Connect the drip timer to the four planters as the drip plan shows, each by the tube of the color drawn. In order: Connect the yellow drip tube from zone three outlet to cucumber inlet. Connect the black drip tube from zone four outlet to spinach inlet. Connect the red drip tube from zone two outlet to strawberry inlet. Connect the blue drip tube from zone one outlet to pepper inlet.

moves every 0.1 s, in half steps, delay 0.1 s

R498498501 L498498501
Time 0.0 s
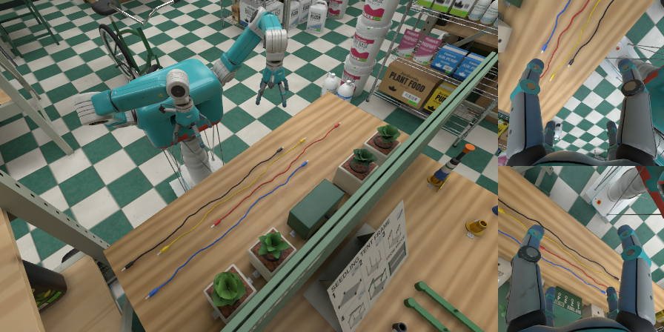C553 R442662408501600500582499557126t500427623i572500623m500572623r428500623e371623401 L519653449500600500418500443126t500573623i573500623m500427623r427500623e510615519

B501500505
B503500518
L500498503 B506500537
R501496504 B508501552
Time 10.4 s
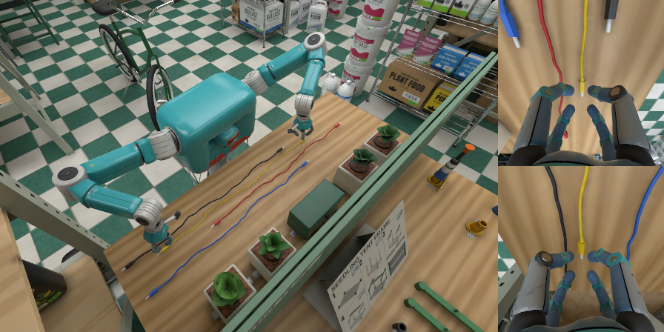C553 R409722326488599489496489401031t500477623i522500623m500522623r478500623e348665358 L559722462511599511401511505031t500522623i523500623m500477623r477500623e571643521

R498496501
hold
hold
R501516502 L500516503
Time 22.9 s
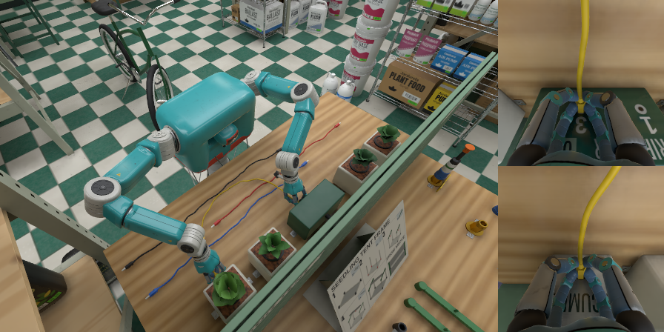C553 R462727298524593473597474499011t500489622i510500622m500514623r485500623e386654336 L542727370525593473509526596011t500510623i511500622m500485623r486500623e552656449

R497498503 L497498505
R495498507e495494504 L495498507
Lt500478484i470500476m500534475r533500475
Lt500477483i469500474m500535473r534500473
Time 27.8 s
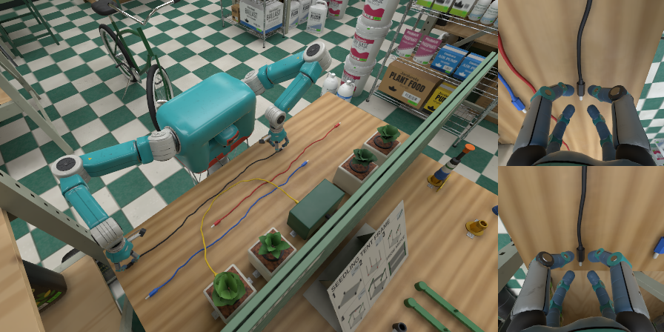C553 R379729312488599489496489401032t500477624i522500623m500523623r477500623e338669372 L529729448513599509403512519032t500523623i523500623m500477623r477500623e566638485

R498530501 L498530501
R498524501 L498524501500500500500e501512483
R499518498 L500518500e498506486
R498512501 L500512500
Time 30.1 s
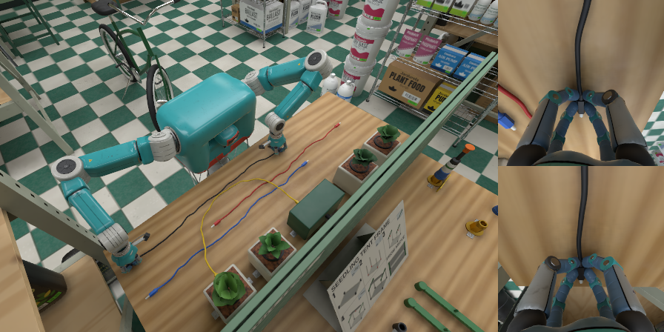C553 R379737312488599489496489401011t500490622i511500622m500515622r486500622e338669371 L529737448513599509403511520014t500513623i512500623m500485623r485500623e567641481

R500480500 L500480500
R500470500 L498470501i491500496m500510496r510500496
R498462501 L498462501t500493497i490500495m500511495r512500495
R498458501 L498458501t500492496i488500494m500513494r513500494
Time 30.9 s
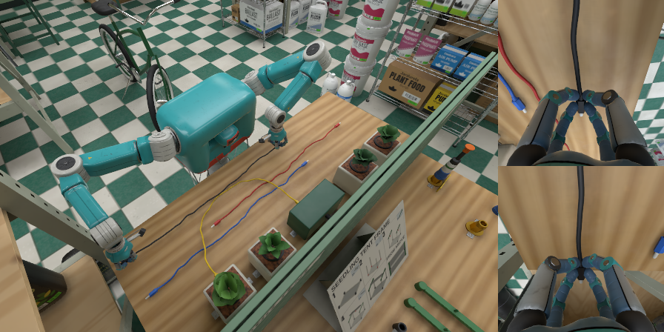C553 R379726312488599489496489401011t500490622i511500622m500515622r486500622e337668373 L529726448513599509403511520013t500512623i512500623m500485623r485500623e565635488

R500498500 Lt500488494i483500490m500519490r519500490
Lt500488493i482500489m500520489r520500489
Lt500487492i480500488m500521487r521500487
Lt500486492i479500487m500522487r522500487
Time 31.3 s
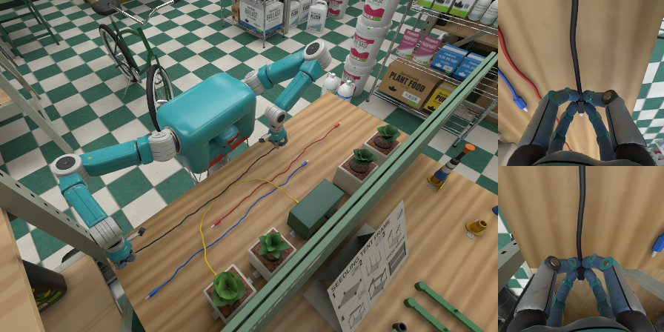C553 R379725312488599489496489401011t500490622i511500622m500515622r486500622e338668373 L529726448513599509403511520012t500512622i512500622m500486623r485500623e565635488

Lt500485491i478500486m500523485r523500485
Li477500485m500524485r524500485
Lt500484490i476500484m500525483r525500483
Lt500483489i476500483m500526482r526500482
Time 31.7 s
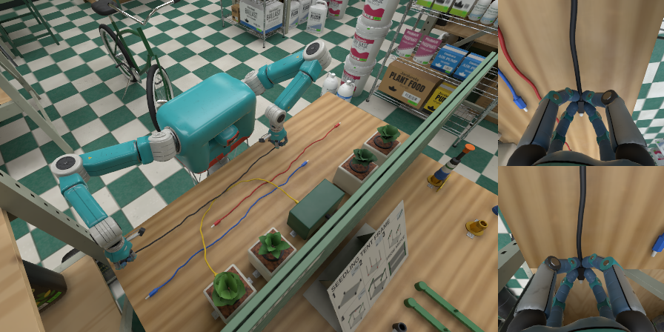C553 R379725312488599489496489401011t500490622i511500622m500515622r486500622e338668373 L529726448513599509403511520012t500511622i511500622m500486623r486500623e565635487

R511492506500498500500 L506490500
R530484516 L514480498500502500500
R555474526500494500500 L524470494500510500500
R576466537500488500500e516496473 L532464491500518500500
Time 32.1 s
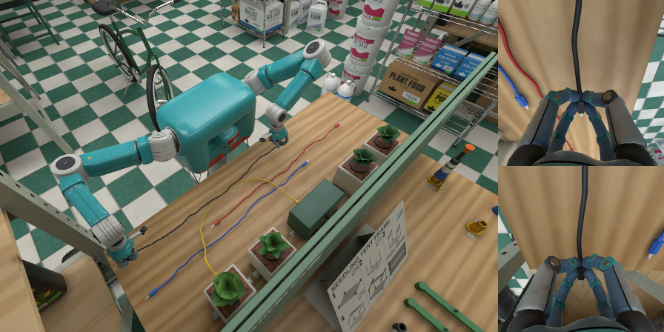C553 R385723315489599489498489401011t500490622i511500622m500515622r486500622e339667371 L532722448513599509403511523011t500511622i511500622m500486623r486500623e566635491

R589460544500480500500 L536464490499524498500
R598458547500470500500 L539466490499530498500
R602462549500464500500 L540470488499532498500
R605466549500462500500 L542472490499534498500
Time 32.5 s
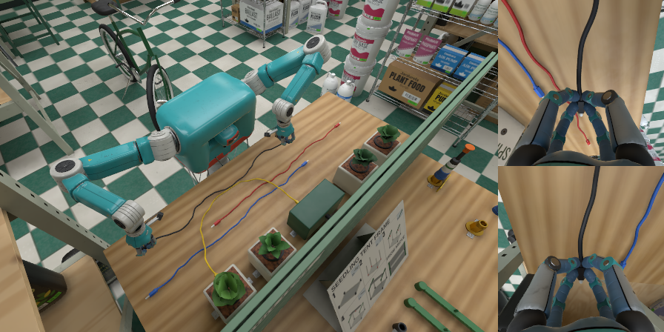C553 R406715325491599487518488402011t500490622i511500622m500515622r486500622e345663362 L540715445515599505410512542011t500511622i511500622m500486623r486500623e567635499

R604474552502462499500 L543476489500536497500
R606482554502462499500 L546480489502536499500
R607488552500462500500 L546484486500534500500e504508523
R607494552500462500500 L548488487499534498500e503508521
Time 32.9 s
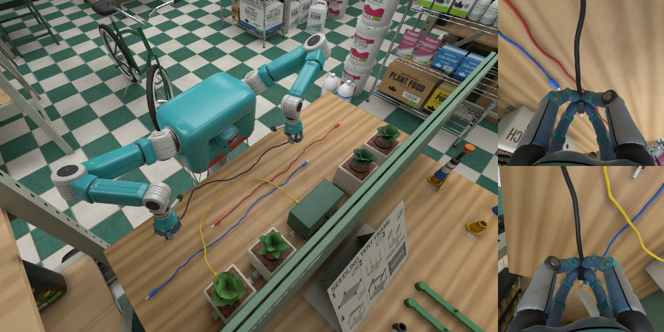C553 R426711334494599485542489410011t500490622i511500622m500515622r486500622e360654349 L549712443516599502422512562011t500511622i511500622m500486623r486500623e569636505

R607496552500462497500 L548492487500536497500
R607498552500462497500e606454463 L548496487500534497500
R606498551500462500500e615454471 L548500487499534498500
R606496551500462500500e618462479 L548500487499534498500
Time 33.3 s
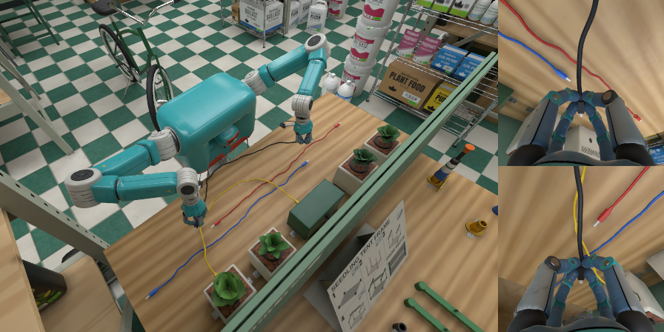C553 R450711345499599484566488426011t500490622i511500621m500515622r486500622e384645341 L559711439518598497441513579012t500511622i511500622m500486623r486500623e570639508

R607498552502462499500e618474486 L548504487499536498500
R607498552502462499500e618480495 L548506487499536498500
R607500552502460499500e616486505 L546512489499534498500
R607502552499460498500 L543516489500534497500
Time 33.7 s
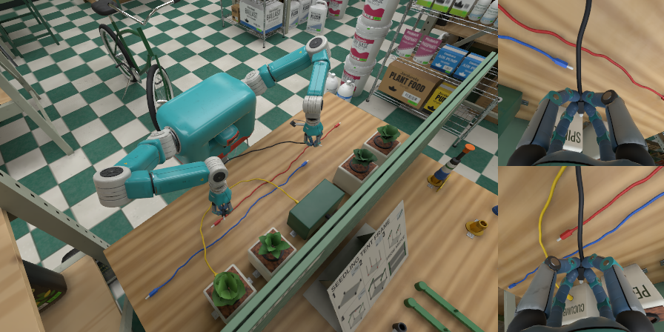C553 R474711356503599484584489447011t500490622i510500621m500515622r486500622e409640339 L570713437516598492463514592012t500511622i511500622m500486623r485500623e572643510

R606508551499462498500 L540522488500534497500
R604514552502462499500 L536526487499534498500
R603522551502462499500 L532526485499532498500
R602530549499464498500e601524531 L529524482500530500500
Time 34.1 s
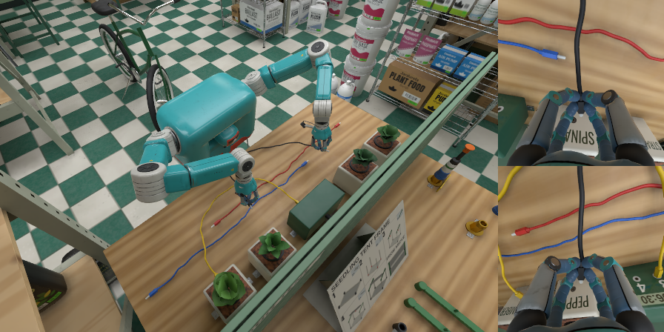C553 R500715369508599486597489477011t500490622i510500621m500515622r486500622e434643343 L579719433515598488490514599012t500511622i511500622m500486623r485500623e575648510

R597534537499470498500e593528533 L530522479500526500500
R589536520500480500500e580536531 L530520476499520498500
R575532503502488499500 L526516475500512497500
R558528487502494499500 L520512477
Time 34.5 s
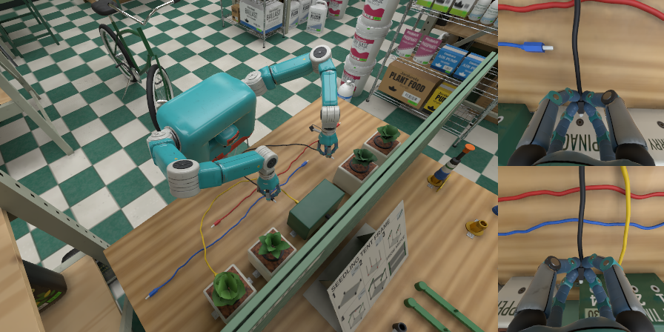C553 R518722374510599487599489493011t500490622i510500621m500515622r486500622e451650350 L585724429513598486505514599012t500511622i511500622m500486623r485500623e576652505

R540520478500496497500 L514508482500502500500
R524512479 L511506488
R512506487 L508502493
hold
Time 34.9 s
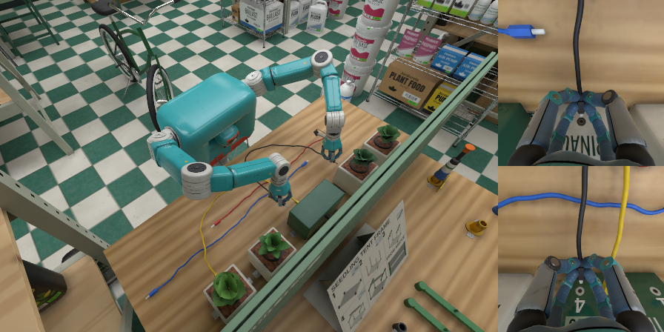C553 R526726369511599488599488495011t500490622i510500621m500515622r486500622e455655350 L588726425513598486507513599012t500511622i511500622m500486623r485500623e577654502

hold
hold
hold
hold
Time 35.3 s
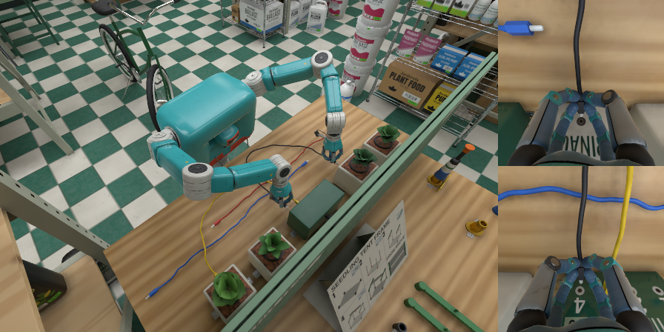C553 R526727369511599488599488495011t500490622i510500621m500515622r486500622e455655350 L589726425513598486506513599012t500511622i511500622m500486623r485500623e577654502

L497496503
hold
hold
R500496500 L500496500
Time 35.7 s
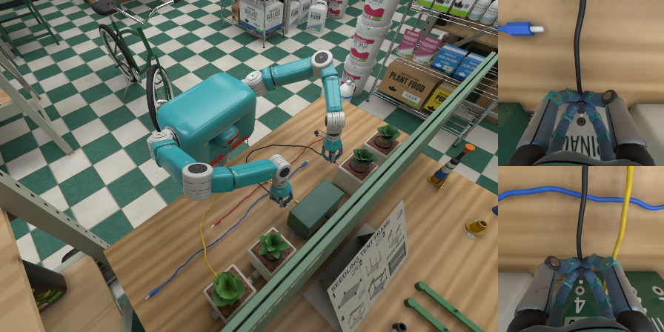C553 R526727369511599488599488495011t500490622i510500621m500515622r486500622e455655350 L589726425513598486506513599012t500511622i511500622m500486623r485500623e577653502

R505496493 L505498496
R508496488 L509500489
R511498485501500502500 L511500488501500502500
R511498485 L509498489
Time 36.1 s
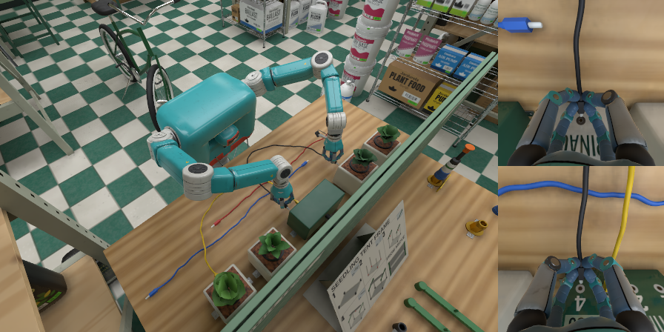C553 R527726367511599488599488495011t500490622i510500621m500515622r486500622e455656350 L590726423513598486506513599012t500511622i511500622m500486623r485500623e577654500

R509496489 L508496491
R508496491 L506496492e498496489
R508496491 L506496492
R506498492 L506496492
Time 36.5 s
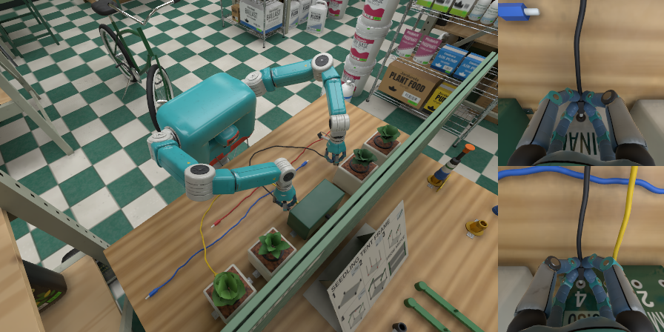C553 R530726364511599488599489495011t500490622i510500621m500515622r486500622e456657351 L592726421512598486506513599012t500511622i511500622m500486623r485500623e577654497

R508498493 L506498492
R508496493 L506496492
R508496493 L506496492
R509496492 L508496491t500481488i473500480m500529479r530500479
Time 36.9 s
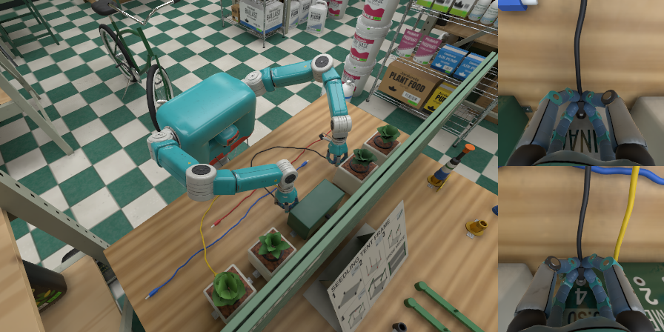C553 R531726363510599488599489495011t500490622i510500621m500515622r486500622e457658351 L593726420512598487506512599012t500511622i511500622m500486623r486500623e577655496

Lt500479486i470500477m500532476r532500476
R503496497 Lt500477483i468500473m500535472r535500472
hold
hold
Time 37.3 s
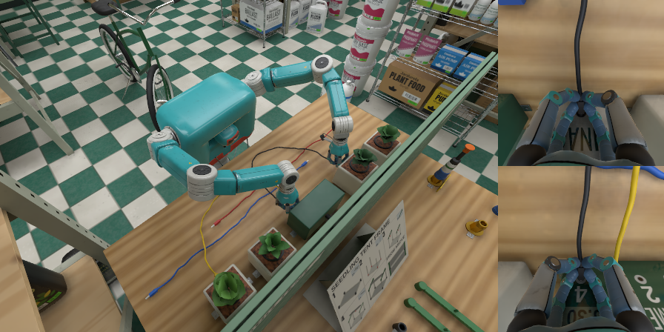C553 R531726362510599488599489495011t500490622i510500621m500515622r486500622e457658351 L594726419512598487506512599011t500510622i510500622m500486623r486500623e577655495

R500498500491500492500t500520486i472500478m500469477r531500477 L502498499491500492500t500480486i471500477m500532476r532500476
R498500501483500483500t500510494i484500490m500481489r519500489e489476499 L500500503484500485500t500490494i484500489m500520488r520500488
R497500503477500480500t500497499i501500499m500497498r503500498 L498500504478500482500t500503500i501500499m500503498r503500498
R497498503477500480500t500493502i507500502m500503501r496500501 L498500504478500482500t500507501i507500501m500496500r497500500
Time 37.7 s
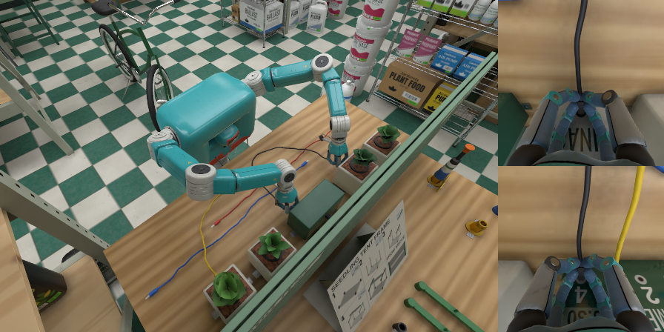C553 R531727362517597480598482496012t500489622i511500622m500515622r486500623e456654351 L594727419519596480507519598012t500511622i511500622m500486623r485500623e577654500

R497498503485500486500t500493502i508500502m500504501 L498498504487500488500t500507501i508500501m500496500r496500500
R498498501t500493502i507500502r497500500 Lt500507502i507500502
Rt500497500i503500501 Lt500502501i503500501m500498500
Rt500500499m500501500r499500500
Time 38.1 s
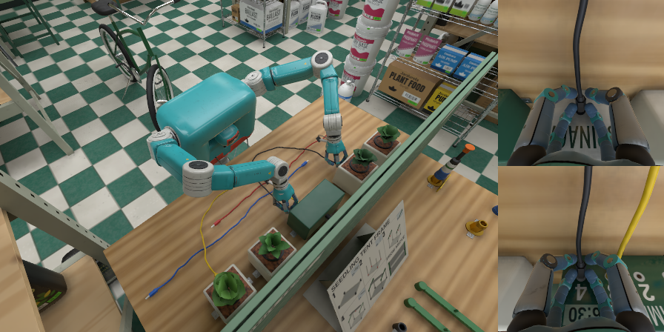C553 R531727362525593472596474498023t500481624i519500623m500518623r482500623e455653351 L594727419525593472509527596024t500519623i519500623m500482623r482500623e577654503

Rt500501500i499500500 Li499500500m500501500r501500500
Rt500501500m500499500 Lm500501500r501500500
Rr501500500 L498498501
R498496504
hold
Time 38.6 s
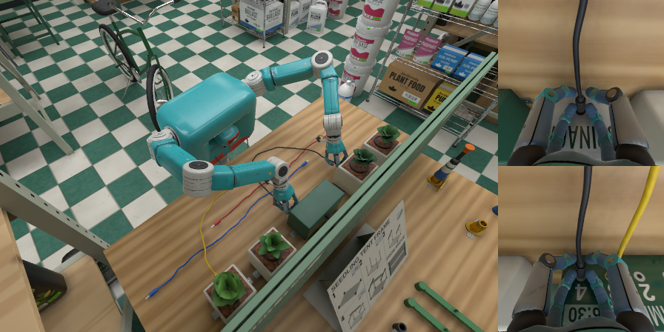C553 R531727362525593472597474498023t500482623i518500623m500518623r482500623e455653351 L594727419525593472509527596023t500518623i518500623m500482623r482500623e577654503

hold
hold
Rt500505500i495500500m500495500r505500500 Lt500494500i495500500m500505500r505500500
hold
Rt500505500i494500500m500494500r501500500 Lt500494500i495500500m500499500r505500500
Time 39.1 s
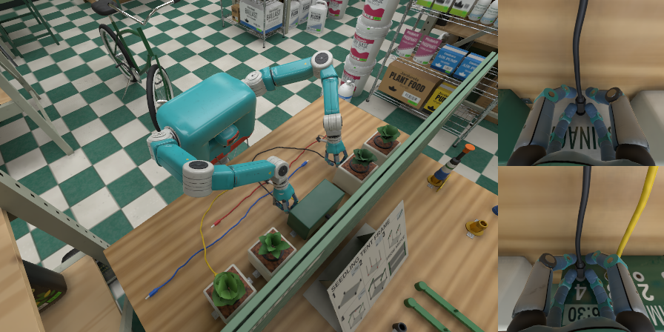C553 R531727362525593472597474498018t500484623i516500624m500516624r483500624e455652352 L594727419525593472509527596019t500516624i516500623m500483623r484500623e577654503

Rt500505500i494500500m500499499 Lt500494500i494500500r500500499
Rt500501500i494500500 Lt500499499m500499499
Rt500506497i492500496m500490495r509500496 Lt500490494i485500492m500517493r516500492
Rt500516491i478500486m500475487r524500487 Lt500481487i473500481m500529483r529500483
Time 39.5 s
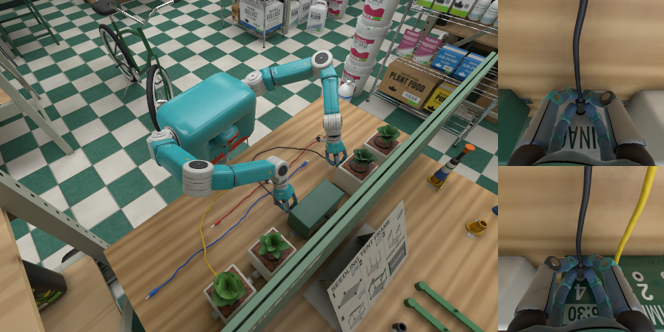C553 R531727363525593472597474498015t500487624i512500624m500515623r483500624e455652352 L594727419525593472509526596015t500512623i512500624m500484623r485500623e577654503

Rt500520487i472500479m500470481r530500481 Lt500480487i473500480m500529482r529500482
R503498495t500519488i474500481 L505496496i473500480m500529481r529500481
R509498486 L511498488t500482489i475500482m500528482r528500482
R517498480t500519488i473500480m500470479r530500480 L515498481t500481488i474500481m500529481r529500481
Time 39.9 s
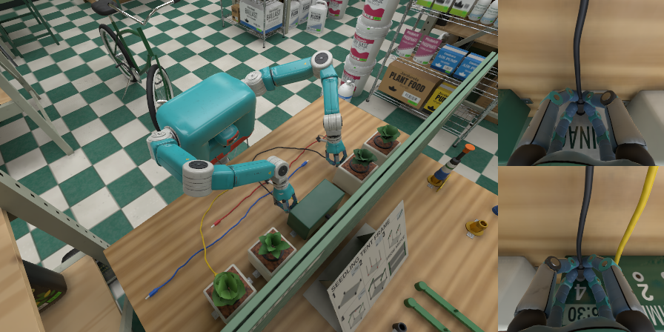C553 R531727362525593472597474498011t500489623i510500623m500514623r484500623e455653351 L594727419525593472509526596012t500510622i511500623m500485623r486500623e577655502

R525498470t500521486i470500477m500467476r533500477 L521498476t500479486i471500477m500532478r532500477
R526498469t500523484i468500473m500465472r535500473 L521498476t500477483i468500473m500535474r534500473
Rt500524482i466500471m500463470r536500471 Lt500476482i467500471m500536472r535500471
hold
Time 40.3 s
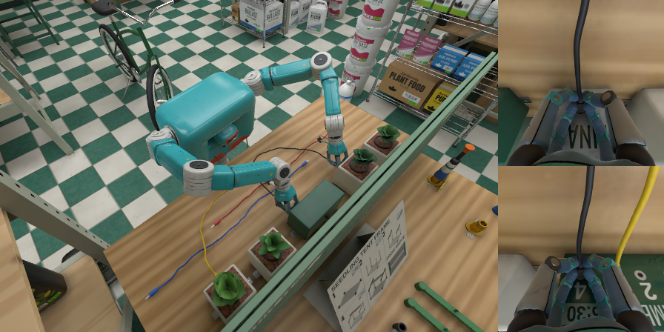C553 R533727361523593473597475498011t500489622i510500623m500513623r485500623e456655352 L595727418525593473509525596012t500510622i511500623m500485623r486500623e577655500

Li467500472
R515498481 L514498485
R508498491 L506498492
R500498497 L502498499
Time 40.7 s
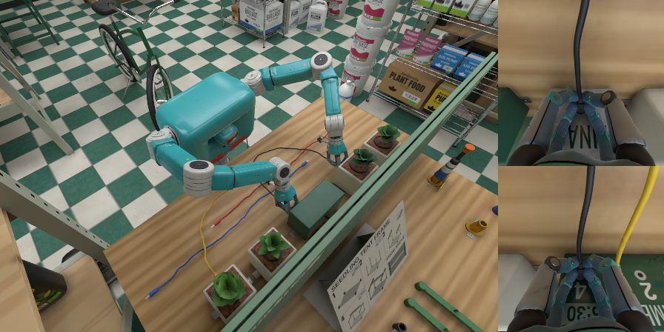C553 R532727361524593473597474499011t500489622i510500623m500513623r485500623e456654351 L595727418525593473509526596012t500510622i511500623m500485623r486500623e577655501

R495498504 L495498504e498494507
R494498505 L495498507e497492505
R494498505e500494503 L495498507t500478485i470500475m500533475r533500475
Lt500477484i469500474m500534474r534500474
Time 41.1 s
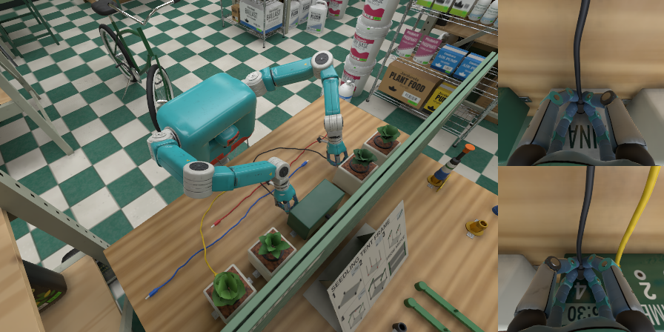C553 R532727361525593472596474499010t500489622i510500623m500513623r485500623e455653351 L595727418526592472509527596011t500510622i511500622m500485623r486500623e577654502

Lt500476483i467500472m500536472r535500472
L494498505
Rt500521485i470500475m500466474r533500475 Lt500479485i470500476m500533475r532500475
Rt500509494i485500489m500481488r519500488 Lt500492493i485500489m500519488r518500488
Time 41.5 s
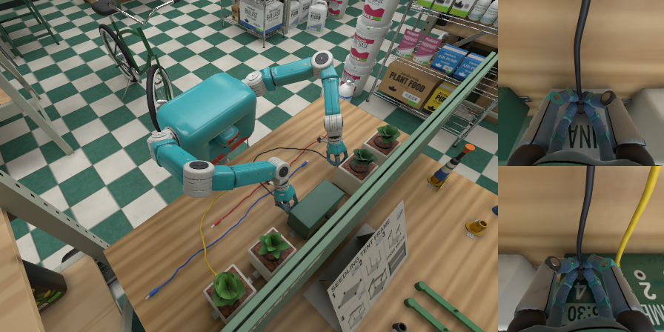C553 R532727361525593472596473499011t500489622i510500623m500514623r485500623e455653352 L595727418526592472509527596011t500510622i511500622m500485623r486500623e577654502

Rt500494500i505500499m500501498r500500498 Lt500507500i504500499m500500498r499500498
Rt500489501i512500501m500509500r493500500 Lt500513501i512500500m500493500r491500500
Rt500488501i513500501m500510500r492500500 Lt500513502i513500501m500492501r490500501
Rt500491501i511500501m500510500r492500500 Li511500501m500492501r491500501
Rt500497500i505500500m500504500r497500500 Lt500502501i504500501m500497501r496500501
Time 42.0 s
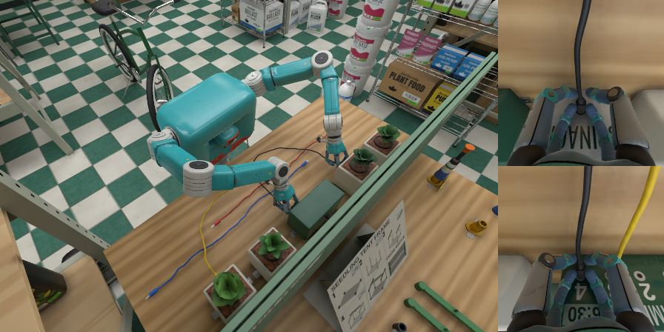C553 R532727362525593472596474498032t500477623i522500623m500522623r478500623e455653352 L594727419525593472509527596032t500523623i522500623m500478623r477500623e577654502

Ri501500500 Lm500499500r500500501
R494486505t500501500m500499500 L495486504t500499500m500501500r501500500
R489468512 L489468512i499500500
R477450523500506500500 L480450526498494501500
